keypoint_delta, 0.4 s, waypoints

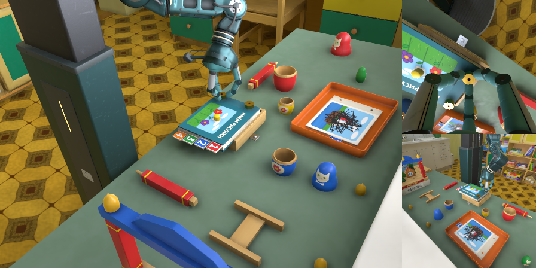R 19 596 926, 0 100 0, 57 0 82, 20, tips 0 -18 151, 16 9 151, -16 9 152. Base. Camera 670, -5 63 78, 100 7 0

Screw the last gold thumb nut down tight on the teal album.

R500499499502501495498500509t500497500i501501500m498501500
